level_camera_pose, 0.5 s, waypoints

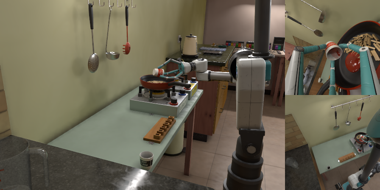R 110 352 1502, -94 11 -33, 10 99 4, 46, tips 0 -29 199, 26 15 199, -25 15 199. Camera 1357, 0 31 95, 100 -1 0
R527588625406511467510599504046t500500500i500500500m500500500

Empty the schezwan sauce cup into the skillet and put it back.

R523596624420553471550585518031t500510498i487493496m513492496
